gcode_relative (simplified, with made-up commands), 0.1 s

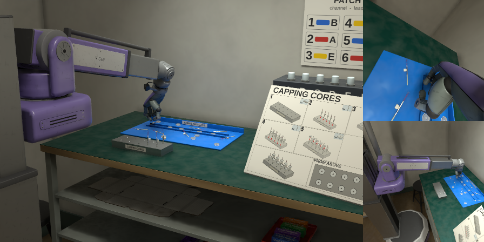R 692 126 835, -6 -23 -97, 26 94 -24, 2, tips 18 32 104, 19 63 105, 7 37 87, -9 31 79, -18 32 70. Base. Camera -752 -1071 1341, 78 57 -26, 59 -81 0

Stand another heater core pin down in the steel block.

G91 G1 X11.7 Y9.7 Z-1.3 A4.1 B1.4 C5.2 S2.4
